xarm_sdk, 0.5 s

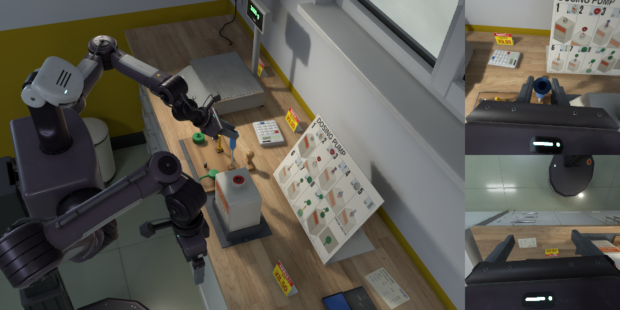R 266 -355 1288, 0 0 -100, 0 100 0, 110. L 611 155 1143, 77 -10 -63, -12 -99 0, 34. Base. Camera 71 -966 2248, 31 64 -70, 91 -41 3
right.set_servo_cartesian([265.6, -355.3, 1288.1, -180.0, -0.2, -179.9])
right.set_gripper_position(850)
left.set_servo_cartesian([610.5, 155.1, 1142.9, -179.8, -51.3, -7.3])
left.set_gripper_position(260)
base.move(0.0, 0.0, 0.0)

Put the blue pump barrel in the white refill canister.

right.set_servo_cartesian([265.1, -355.4, 1288.1, -180.0, -0.1, -179.9])
left.set_servo_cartesian([599.1, 133.6, 1249.2, -180.3, -53.0, -11.2])
left.set_gripper_position(184)
base.move(-0.1, 0.1, 0.0)
